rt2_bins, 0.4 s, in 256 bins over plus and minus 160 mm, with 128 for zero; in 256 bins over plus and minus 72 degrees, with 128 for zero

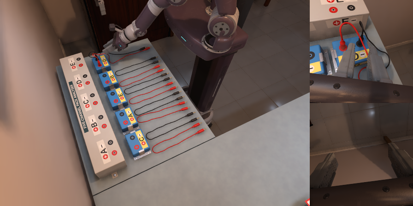R 398 -504 126, 0 0 -100, 0 100 0, 94. L 482 -148 120, 74 -34 -58, -43 -90 -1, 25. Base. Camera 613 705 870, -24 -49 -84, -90 44 0

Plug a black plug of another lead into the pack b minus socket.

0 128 128 128 128 128 128 0 127 128 129 129 129 131 187 128 128 128
